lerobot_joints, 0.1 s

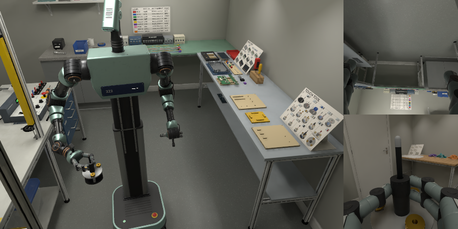R joints -38 32 105 -34 43 141, 363 -215 1074, 71 71 -1, 71 -71 1, 21, tips 0 -20 145, 12 19 146, -12 18 146. L joints -41 7 102 1 -111 84, -28 298 882, -76 11 -65, -14 -99 0, 126, tips 0 75 145, 12 -74 147, -12 -74 147. Torso joints 920. Base. Camera 1355 -1 1964, -82 18 -54, 22 98 -1
{"right_j1.pos": -38.2, "right_j2.pos": 31.6, "right_j3.pos": 104.8, "right_j4.pos": -33.8, "right_j5.pos": 42.7, "right_j6.pos": 141.4, "right_grip.pos": 17, "right_thumb_x.pos": 0.0, "right_thumb_y.pos": -19.6, "right_thumb_z.pos": 144.6, "right_index_x.pos": 11.5, "right_index_y.pos": 18.9, "right_index_z.pos": 146.4, "right_middle_x.pos": -11.5, "right_middle_y.pos": 18.2, "right_middle_z.pos": 146.1, "left_j1.pos": -40.6, "left_j2.pos": 7.4, "left_j3.pos": 102.3, "left_j4.pos": 1.5, "left_j5.pos": -111.2, "left_j6.pos": 84.1, "left_grip.pos": 100, "left_thumb_x.pos": 0.0, "left_thumb_y.pos": 75.1, "left_thumb_z.pos": 145.5, "left_index_x.pos": 11.5, "left_index_y.pos": -74.1, "left_index_z.pos": 146.5, "left_middle_x.pos": -11.5, "left_middle_y.pos": -74.1, "left_middle_z.pos": 146.5, "t1.pos": 920.3, "forward.pos": 0.0, "left.pos": 0.0, "turn_left.pos": 0.0}

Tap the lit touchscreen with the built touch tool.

{"right_j1.pos": -38.1, "right_j2.pos": 31.7, "right_j3.pos": 104.8, "right_j4.pos": -33.7, "right_j5.pos": 42.7, "right_j6.pos": 141.5, "right_grip.pos": 5, "right_thumb_x.pos": 0.0, "right_thumb_y.pos": 12.4, "right_thumb_z.pos": 128.6, "right_index_x.pos": 11.5, "right_index_y.pos": -8.2, "right_index_z.pos": 134.3, "right_middle_x.pos": -11.5, "right_middle_y.pos": -7.7, "right_middle_z.pos": 134.1, "left_j1.pos": -40.5, "left_j2.pos": 7.4, "left_j3.pos": 102.3, "left_j4.pos": 1.4, "left_j5.pos": -111.2, "left_j6.pos": 84.1, "left_grip.pos": 100, "left_thumb_x.pos": 0.0, "left_thumb_y.pos": 75.2, "left_thumb_z.pos": 145.4, "left_index_x.pos": 11.5, "left_index_y.pos": -74.1, "left_index_z.pos": 146.5, "left_middle_x.pos": -11.5, "left_middle_y.pos": -74.1, "left_middle_z.pos": 146.5, "t1.pos": 920.5, "forward.pos": 2.6, "left.pos": -1.4, "turn_left.pos": -0.6}
